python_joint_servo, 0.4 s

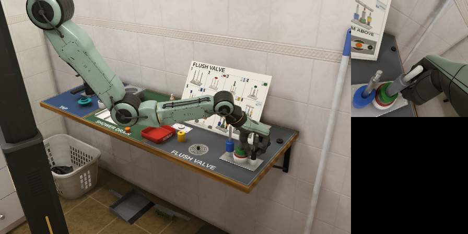R joints 38 23 77 11 -63 -19, 625 -368 67, 1 -3 -100, 93 -37 2, 12, tips 20 39 149, 31 71 150, 8 70 150, -14 52 68. Torso joints 776. Base. Camera -185 -1135 802, 46 75 -47, 84 -55 -6
arm.servo_j([0.672, 0.407, 1.338, 0.184, -1.102, -0.326])
arm.gripper.move(0.012)
arm.move_thumb(0.020, 0.039, 0.149)
arm.move_index(0.031, 0.071, 0.150)
arm.move_middle(0.008, 0.070, 0.150)
arm.move_ring(-0.014, 0.052, 0.068)
torso.move(0.776)
base.move(0.000, 0.000, 0.000)

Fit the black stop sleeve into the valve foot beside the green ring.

arm.servo_j([0.672, 0.407, 1.335, 0.184, -1.100, -0.326])
arm.gripper.move(0.019)
arm.move_thumb(0.021, 0.035, 0.149)
arm.move_index(0.031, 0.075, 0.150)
arm.move_middle(0.008, 0.074, 0.150)
arm.move_ring(-0.014, 0.051, 0.068)
